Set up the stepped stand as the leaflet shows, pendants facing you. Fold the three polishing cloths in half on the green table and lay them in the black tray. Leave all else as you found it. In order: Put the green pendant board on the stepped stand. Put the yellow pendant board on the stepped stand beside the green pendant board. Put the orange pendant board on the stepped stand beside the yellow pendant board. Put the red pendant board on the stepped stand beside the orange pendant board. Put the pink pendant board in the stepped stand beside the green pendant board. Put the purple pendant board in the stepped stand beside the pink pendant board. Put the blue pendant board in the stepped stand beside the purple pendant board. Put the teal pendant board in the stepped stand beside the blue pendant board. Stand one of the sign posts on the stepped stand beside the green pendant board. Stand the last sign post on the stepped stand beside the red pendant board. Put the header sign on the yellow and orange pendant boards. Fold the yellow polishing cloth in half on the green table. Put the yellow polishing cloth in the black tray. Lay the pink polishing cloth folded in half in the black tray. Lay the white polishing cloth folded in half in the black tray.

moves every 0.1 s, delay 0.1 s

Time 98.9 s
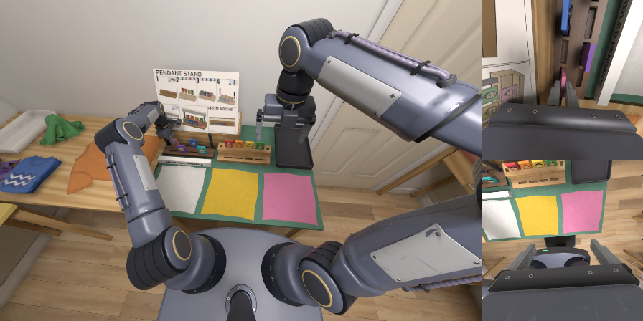C555 R528586330500600500600500491110e572531265 L403673407501600509491509401010e414585330 E505555

L501499499500500500497
hold
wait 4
L502499499
hold
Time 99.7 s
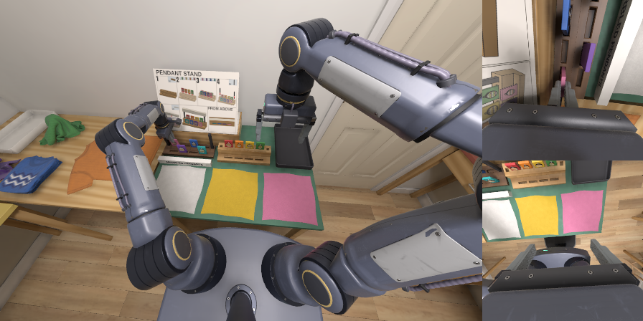C555 R528586330500600500600500491110e572531265 L403672407501600509491509401007e414585330 E505555

hold
hold
L501494499
L501489499
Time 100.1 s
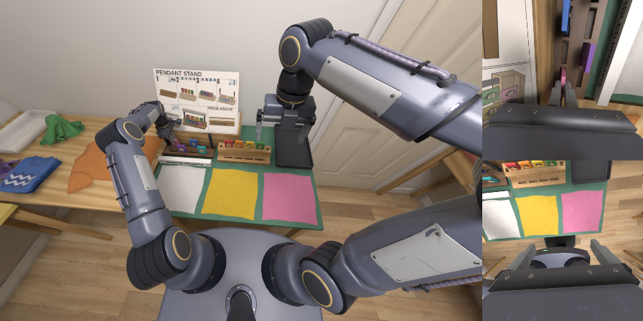C555 R528586330500600500600500491110e572531265 L403672407501600509491509401007e414585330 E505555

L500483499
L500480498
L500474498
L501469498
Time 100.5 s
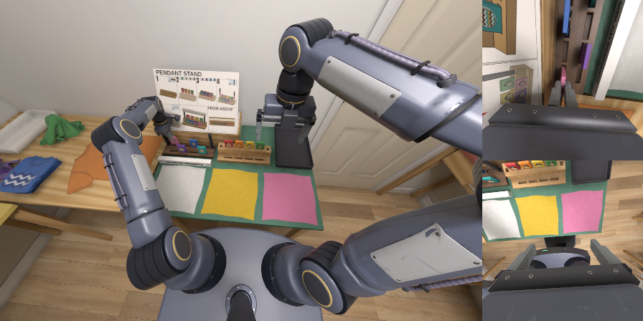C555 R528586330500600500600500491110e572531265 L403666407501600509491509401007e414582329 E505555

L501462497
L504458496
L517463490499500500500
L532475482497500500500
